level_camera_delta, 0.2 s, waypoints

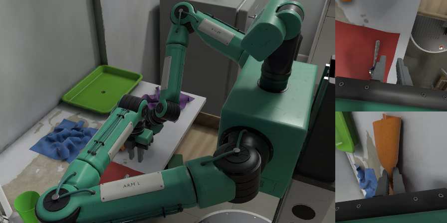R -127 908 1031, -65 70 31, 63 72 -29, 8. L -99 820 787, 0 100 0, 91 0 -41, 22. Base. Camera 1692, 0 62 78, 100 -1 0

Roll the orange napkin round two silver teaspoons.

R504502498493500487499 L500499500500500500499 B501500500
